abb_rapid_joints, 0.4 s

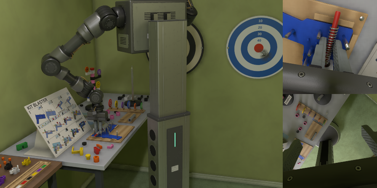R joints 134 13 -133 75 -74 48 142, 591 -228 641, 0 0 -100, 0 -100 0, 110. L joints 31 51 -113 111 -21 -53 76, 151 308 37, 0 0 -100, 72 69 0, 14. Torso joints 932. Base. Camera -1521 959 716, 84 -48 -25, -50 -87 -3
T_ROB_R: MoveAbsJ [133.8,13.4,-132.5,74.8,-74.4,48.4,141.8], vmax, fine, tool0;
T_ROB_R: g_MoveTo 110.0;
T_ROB_L: MoveAbsJ [31.0,50.7,-112.9,111.3,-21.5,-53.2,75.9], vmax, fine, tool0;
T_ROB_L: g_MoveTo 14.2;
Set_torso [931.5];
Set_base [0.0,0.0,0.0];

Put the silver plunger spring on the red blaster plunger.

T_ROB_R: MoveAbsJ [133.8,13.3,-132.6,74.7,-74.4,48.4,141.7], vmax, fine, tool0;
T_ROB_L: MoveAbsJ [30.9,50.5,-112.8,111.3,-21.1,-53.6,75.7], vmax, fine, tool0;
T_ROB_L: g_MoveTo 10.1;
Set_base [0.1,0.0,0.0];
